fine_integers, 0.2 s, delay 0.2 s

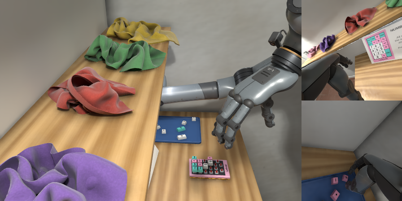R 523 -695 40, 0 0 -100, 33 -95 0, 10, tips 17 27 124, 25 65 125, 6 44 75, -13 40 66. L 500 0 393, 0 0 -100, -100 0 0, 96, tips 17 13 122, 29 -106 123, 6 -107 125, -18 -107 121. Camera 825 399 715, -27 -84 -47, -95 32 -3
52296,-69525,3997,30975,5199,-33,1034,1688,2738,12396,2511,6473,12511,560,4371,7494,-1310,4009,6643,49951,2,39330,-22216,22210,3,9600,1685,1265,12195,2906,-10598,12349,560,-10690,12459,-1799,-10703,12099

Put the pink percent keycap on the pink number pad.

52195,-69015,2624,30956,5212,-21,1011,1682,2763,12390,2455,6481,12508,560,4371,7503,-1314,4008,6593,49967,-4,39307,-22231,22198,5,9600,1684,1265,12195,2906,-10598,12349,560,-10690,12459,-1799,-10703,12099
